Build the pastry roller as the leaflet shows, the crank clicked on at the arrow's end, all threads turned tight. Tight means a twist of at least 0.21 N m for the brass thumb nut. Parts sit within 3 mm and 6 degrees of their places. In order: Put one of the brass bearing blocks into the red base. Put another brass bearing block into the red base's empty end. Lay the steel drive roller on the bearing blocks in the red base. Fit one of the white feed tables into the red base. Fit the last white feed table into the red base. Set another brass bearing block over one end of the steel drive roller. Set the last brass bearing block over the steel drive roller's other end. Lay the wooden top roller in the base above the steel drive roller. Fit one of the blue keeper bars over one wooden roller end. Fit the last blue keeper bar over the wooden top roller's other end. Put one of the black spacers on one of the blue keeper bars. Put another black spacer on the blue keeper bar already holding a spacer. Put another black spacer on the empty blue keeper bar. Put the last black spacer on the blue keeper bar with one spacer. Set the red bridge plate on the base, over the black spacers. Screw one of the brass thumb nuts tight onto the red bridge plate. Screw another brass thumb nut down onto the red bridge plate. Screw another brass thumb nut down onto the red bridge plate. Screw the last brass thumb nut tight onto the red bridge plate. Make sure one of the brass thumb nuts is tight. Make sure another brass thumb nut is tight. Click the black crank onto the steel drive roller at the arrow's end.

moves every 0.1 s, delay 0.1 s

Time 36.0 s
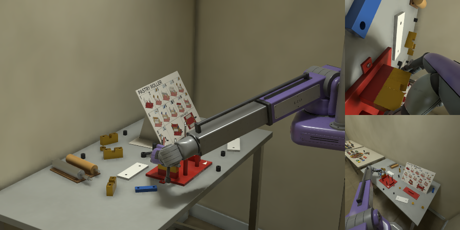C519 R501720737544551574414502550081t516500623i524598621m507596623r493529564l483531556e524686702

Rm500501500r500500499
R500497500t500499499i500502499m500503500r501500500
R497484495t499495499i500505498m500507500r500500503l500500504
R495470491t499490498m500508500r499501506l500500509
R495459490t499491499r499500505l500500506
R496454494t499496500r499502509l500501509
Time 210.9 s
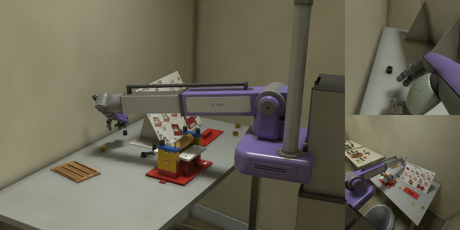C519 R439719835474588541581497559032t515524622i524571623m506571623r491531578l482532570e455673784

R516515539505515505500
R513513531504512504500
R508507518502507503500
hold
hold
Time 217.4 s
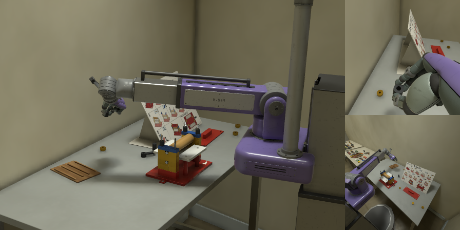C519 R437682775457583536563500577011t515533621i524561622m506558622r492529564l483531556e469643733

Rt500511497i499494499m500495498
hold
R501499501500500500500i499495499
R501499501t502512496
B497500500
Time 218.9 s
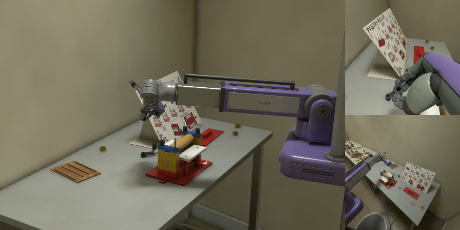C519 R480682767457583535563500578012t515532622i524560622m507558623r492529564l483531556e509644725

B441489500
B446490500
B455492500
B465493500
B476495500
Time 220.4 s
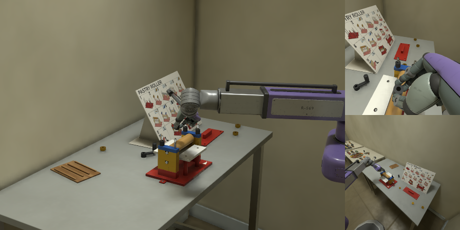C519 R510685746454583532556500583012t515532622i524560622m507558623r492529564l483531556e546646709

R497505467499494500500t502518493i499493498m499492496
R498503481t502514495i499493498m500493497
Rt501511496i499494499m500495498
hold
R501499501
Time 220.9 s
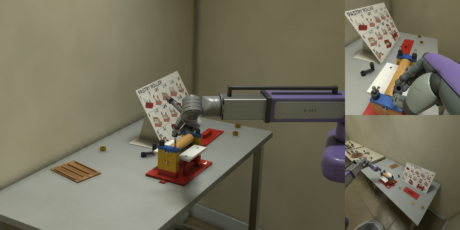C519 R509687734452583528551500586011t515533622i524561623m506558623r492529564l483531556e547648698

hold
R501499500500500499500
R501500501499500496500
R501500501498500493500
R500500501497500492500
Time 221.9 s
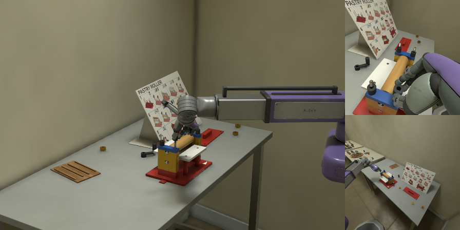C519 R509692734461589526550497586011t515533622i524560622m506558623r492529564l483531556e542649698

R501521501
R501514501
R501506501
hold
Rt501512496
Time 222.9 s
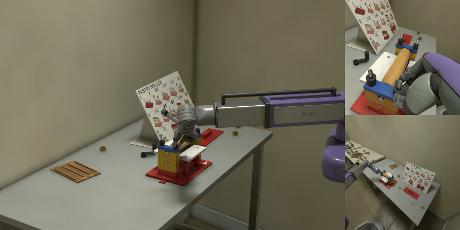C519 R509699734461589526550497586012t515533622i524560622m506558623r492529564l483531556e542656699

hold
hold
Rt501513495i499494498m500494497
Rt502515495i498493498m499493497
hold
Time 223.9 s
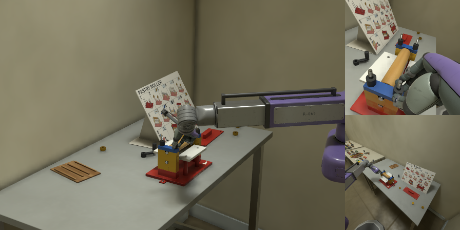C519 R509699734461589526550497586013t515532622i524561623m506559623r493529565l483531557e542656699

Rt500499500i500501500m500501500r500500499l501500500
Ri500502500m500502500l501500500
Rt500495500i500506500m500507500r500500502l500500502
Rt500494500i500508500m500510500r500499505l500499505
Rt500496500i500506500m500508500r499501509l500500507
Rr499501508l500501510
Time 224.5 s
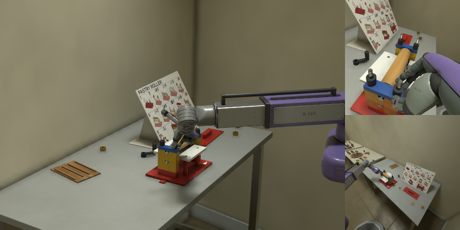C519 R509700734461589526550497586024t515527622i524567623m507565623r493529566l483531558e542656699

Rl499501506
Rr500501503l500501504
R504489501r500501503l500501502
R509474501500499500500i500499500m500499500r500501504l500501505
R512463508500495499500l500501502
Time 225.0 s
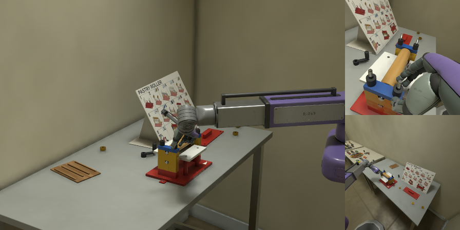C519 R509698734461589526550497586029t515526622i524570623m507570623r492530575l482532567e543655699

R513461520499491497500l500501502
R513468535499488496500l500500502
R514479545499485495500l500500502
R515490550500482494500l500500501
R516496552500481494500
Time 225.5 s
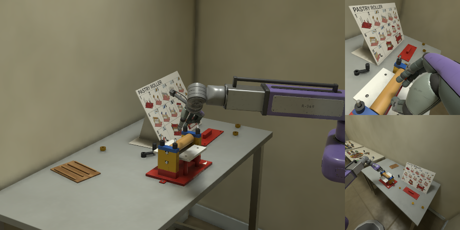C519 R515683746463591518535496594028t515526622i524569623m507569623r492531579l482532570e553641711

R516500552500482494500
R516503551500482494500
R515506551500482494500
R515508552501482494500
R515510551501482495500
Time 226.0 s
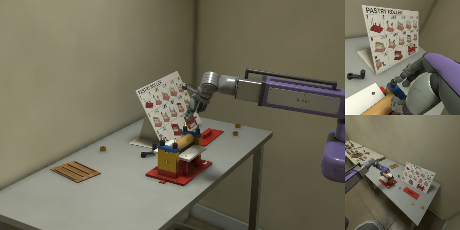C519 R523683772470595505502495600028t515526622i524569623m507569623r492531579l482532570e566640736

R515511551501481495500
R515512551501482494500
R515514551502482494500
R515515551502482494500
R516516551503482494500
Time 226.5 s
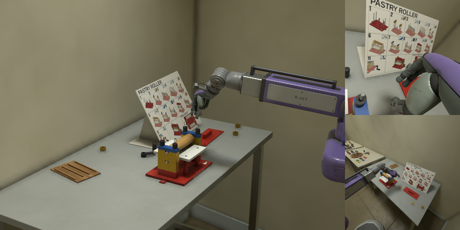C519 R531689797480598498469495595028t515526622i524569623m507569623r492531579l482532570e576644762

R515517550503482495500
R515519550503482495500
R515520550503482494500
R515521549503482494500
R515522548503482495500
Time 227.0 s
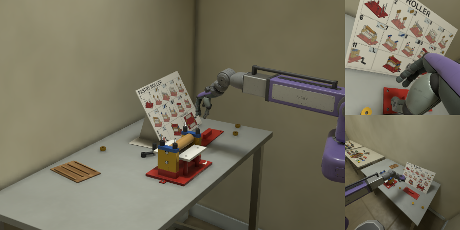C519 R539699823490599498440496580028t515526622i524569623m507569623r492531579l482532570e583650788

R515524548504482495500
R514525546504482495500
R514527544504483495500
R512526539504485496500
R510524531503488497500
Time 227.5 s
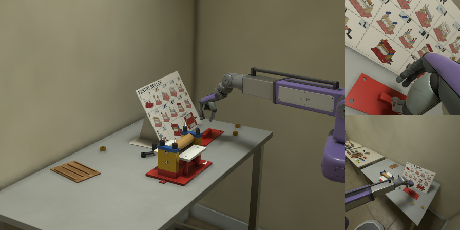C519 R546712848500600502418499557028t515526622i524569623m507569623r492531579l482532570e588660815

R507516520502493498500
R504507509501497499500
R501500501
hold
hold
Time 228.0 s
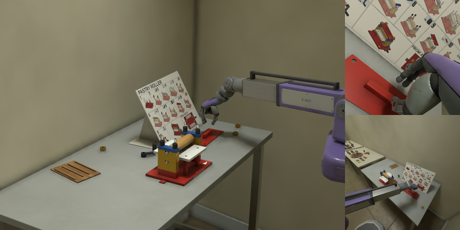C519 R549719857502600504412500547028t515526622i524569623m507569623r492531579l482532570e589666825

hold
hold
R500499499
R500499498
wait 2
R500501499
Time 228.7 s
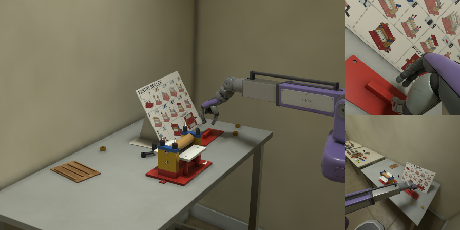C519 R549719857502600505412500547028t515526622i524569623m507569623r492531579l482532570e589666825

R499511496
R498522493
R498525492
R498523494
R499518497
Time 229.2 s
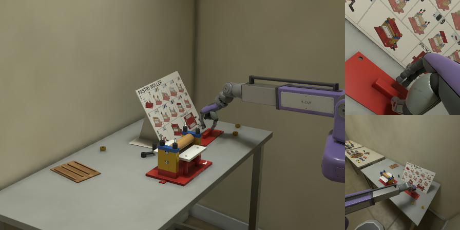C519 R548726854503600505412500547028t515526622i524569623m507569623r492531579l482532570e589672823

R500515499
hold
R501502500
hold
Rt500503500i500496500m500496500
Rt500505500i500495500m500495500
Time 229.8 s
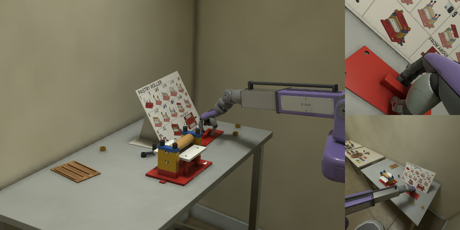C519 R548733854502600505412500547028t515526622i524569623m507569623r492531579l482532570e588677822

Ri500494500m500495500
Rt500504500i500494499m500495500
Rt500504500i500495499m500495500
Rt500504500i500496499m500495500
Rt500504500i500502500m500500499
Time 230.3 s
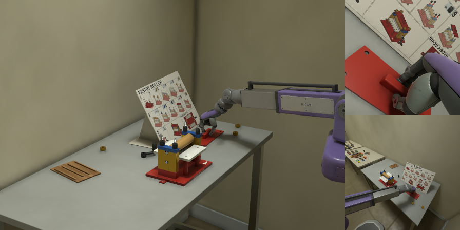C519 R548733854502600505412500547015t515531622i524561623m507562623r492531579l482532570e588677822

Rt500503499i499501500m499498499r500500499
Rt501509497i499498500m499494498r500499497l501499498
Rt502514494i499494498m499491496r500499496l501499496
R500491498t502515494i499493498m500490496r500499496l502499496
R499476495t502515494i499493498m500490496r500499496l502499496
R497462488r500499496l501500496
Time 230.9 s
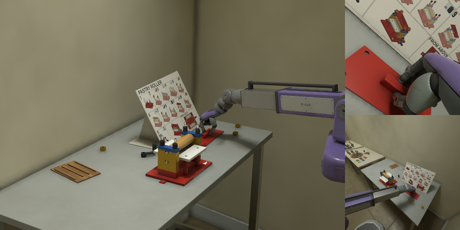C519 R548732854503600505412500547011t515534621i524561622m506560623r492530575l483531567e588677822

R494453481t500515494r500499496l501499496
R492452474r500499496l501499496
R490453470r500499496l501500496
R490455468
R489456466r500499496l500500498
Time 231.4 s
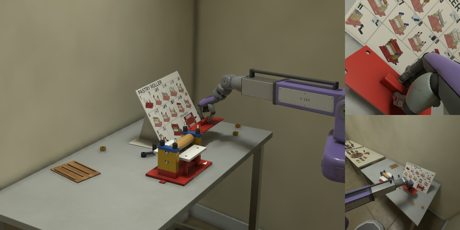C519 R544711844503600505412500547011t516534621i524561622m507560623r492529570l484530561e586659813

R488458464500501500500r500499496l500500498
R487460462
R487462461
R486464459
R486469457499501501500r500501498
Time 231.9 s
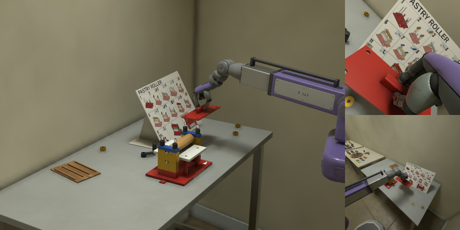C519 R537690825503600505412500548011t516534621i524561622m507560623r492527566l484531557e581641796

R485472454
R484476452
R483481450500500500500
R483486449t500514495r500501498
R483492449500501500500
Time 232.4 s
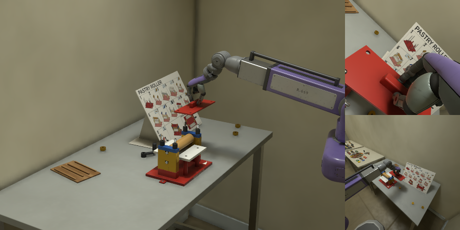C519 R529677801502600505413499549011t516534621i524561622m507560623r492528566l484531557e575631775

R483497448
R483502448
R483507449499500500500
R483511451
R485513455499501500500
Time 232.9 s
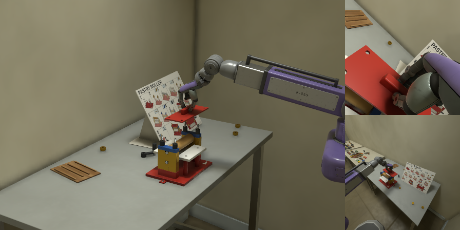C519 R519677775503600505413500550011t516534622i524561622m507560623r493529565l484531557e567631753

R488513463
R492509475
R497503489
hold
hold
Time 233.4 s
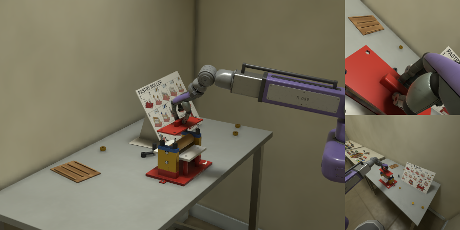C519 R513683759503600505414500551011t516534622i524561622m507560623r493529565l484531557e562636740

hold
hold
R502498501
R502498502
hold
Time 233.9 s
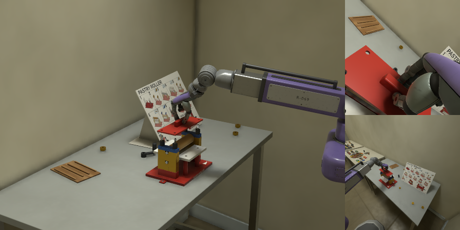C519 R513683759503600504414500551011t516534622i524561622m507560623r493529565l484531557e562636740

R502498501
hold
hold
R501501500501499501500
R501504500501498501500
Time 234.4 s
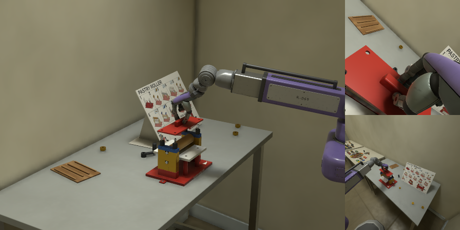C519 R514683759503600504414500550011t516534622i524561622m507560623r493529565l484531557e563636740

R501506500501498501500t499515495i499494499r499500498
R501505501501498501500
R501505501
R501504500500499501500
R501506500
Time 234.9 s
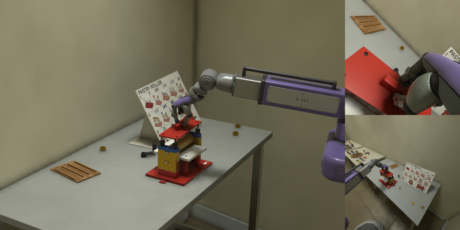C519 R513687759501600506412498548011t514534622i523560622m507560623r492529565l483531557e563639740

R501509500
R501513501
R501516501t503515494i499494498
R501517501
hold
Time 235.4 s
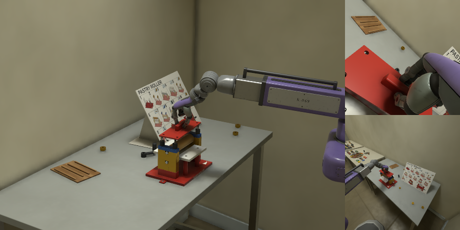C519 R514689759500600506412497547010t513536620i524561623m507561623r492529565l483531557e563641740

hold
hold
R500507501
R501499501500500500500
R502490501
R503484501500500501500
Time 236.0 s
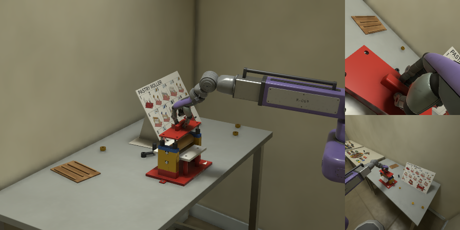C519 R514688759500600506412497547011t514534621i523561622m507561623r492529565l483531557e564641740

R502485500
hold
hold
hold
R501501501
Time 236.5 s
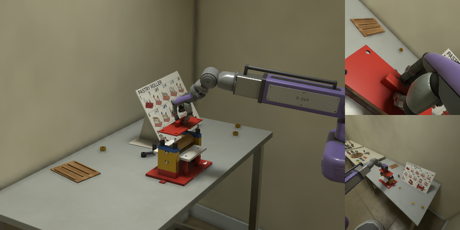C519 R514684759500600506412497547011t515534621i523561622m507560623r492529565l483531557e565638740

R500503501
R500505501499501499500t501516494i499494499m499491496
R500505500
R500505500
R501504500
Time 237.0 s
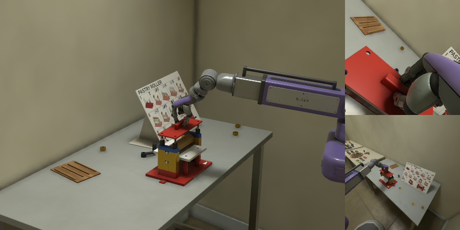C519 R513687759501600506412498548011t514534621i523561623m507560623r492529565l483531557e564639740

R502506500
R502509501
R501514501
R501518501t503514495i499493498
R500519501
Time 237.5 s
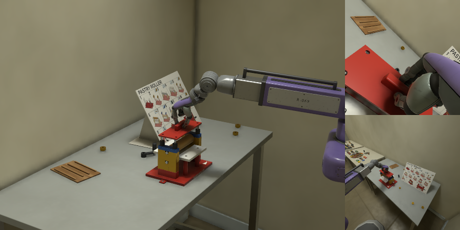C519 R514689759500600506412497548011t514535620i523561623m507561623r492529565l483531557e564641740

hold
hold
hold
R500509501500500499500
R501500501
R501491501500500500500
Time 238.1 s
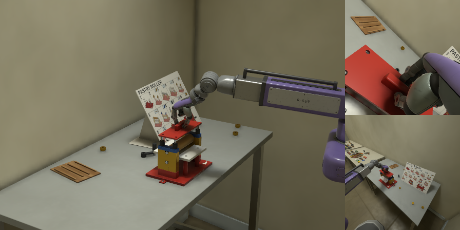C519 R513689759500600506412497548011t514535620i523561622m507561623r492529565l483531557e563642740

R502484500500500501500
R503485500
hold
R501497501
hold
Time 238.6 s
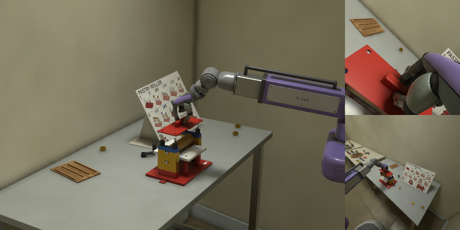C519 R514685759499600506412497548011t515534621i523561622m507560623r492529565l483531557e565638740

Rt501516494
R501499500
R501502500
R500504501500499499500
R500505501
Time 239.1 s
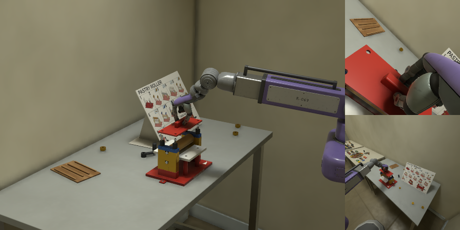C519 R514685759499600506412497548011t515535621i523561622m507561623r492529565l483531557e565638740

R500504501499499499500
R501504500
R502506500
R502508500
R501510501
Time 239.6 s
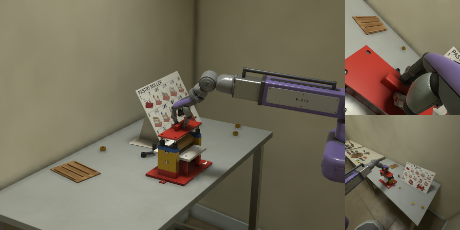C519 R513689759501600505412498547011t515535621i523561622m507561623r492529565l483531557e564641741

R501511501
R501509501
hold
R501501500
hold
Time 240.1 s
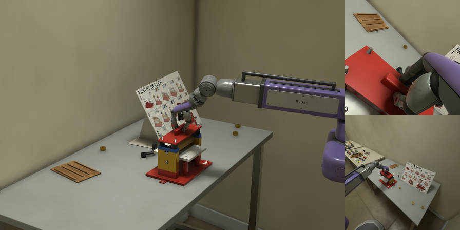C519 R513693759501600505412498547011t515535621i523561622m507560623r492529565l483531557e564645741

Rt500515494i499494498
hold
hold
R502499501499500501500
R502497501
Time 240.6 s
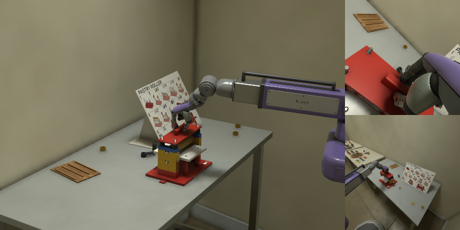C519 R513693759500600505412498547011t514535621i523561622m507560623r492529565l483531557e564645741

R502495501498500502500
R501494501
R501497501499500501500
R501501501
R502503500
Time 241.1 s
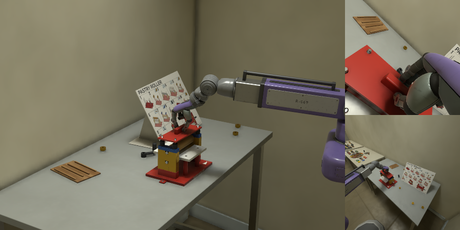C519 R513692759498600503412497547011t514535621i523561622m507561623r492529565l483531557e565644741

R502502500
R501500500
R501499501
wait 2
Ri499495499
R501500500t500507498i500497500m499496499r500500499
Rt500499500i500499500m500501500r500500499l499500500
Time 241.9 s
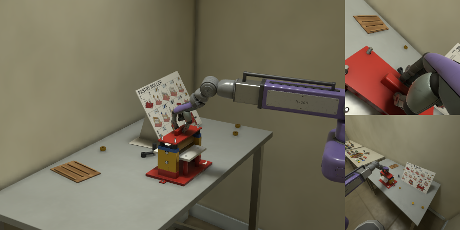C519 R513694759498600503412497547011t514535621i523562622m507561623r492529565l483531557e565645742

Ri500501500r499500500l499500500
Rt500499500r499500500l501500500
Rt500499500i500501500m500501500r500501500l501500500
Rt500498500i500502500m500502500r501500500
R501499501t500494500i500505500m500506500r500500501l500500502
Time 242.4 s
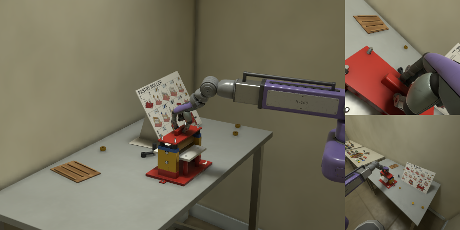C519 R513694759498600503412497547015t514533621i523563623m507563623r492529565l483531556e565645741

Rt501493501i500506500m500508499r500500503
Rt501493501m500505499l500501507
Rt501496501m499502500r499502509l500501510
R502491502i501500500m499499500l500501509
R503478505t501496501m499500500r499501506l500500504
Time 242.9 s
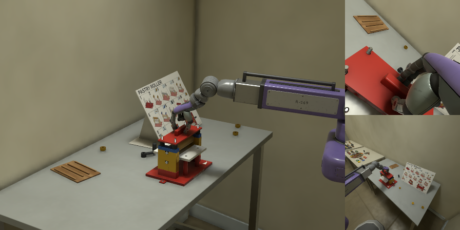C519 R513694759499600503412497547028t515526622i523569623m507569623r492530572l482531564e565645742

R507469513t500495500i500504500m500504500r500501503l500501502
R511470522499499500500t500495500i500506500m500506500r500501502l500501502
R515476532499498500500r500501502l500501504
R518484541
R520495546500498500500
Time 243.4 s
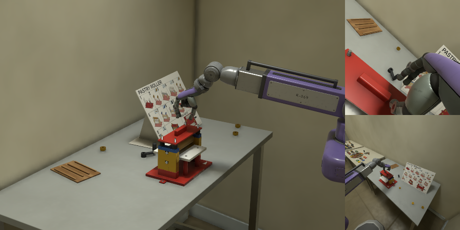C519 R518681770498600502411498545039t515521622i524575623m506575623r491531578l482532569e568635749

R521506549500498499500
R521517548499498499500
R520525545499498500500
R519531540500498500500
R517535537
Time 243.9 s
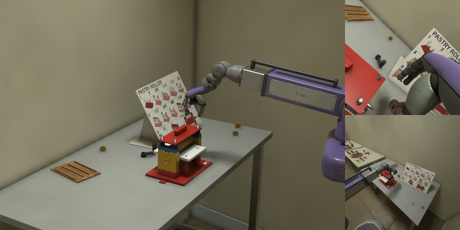C519 R528688793499600500409499542039t515520622i524575623m506575623r491532578l482532570e576639770

R516539535500499499500
R514541533500498500500
R514543531
R513543528500499500500
R511539523
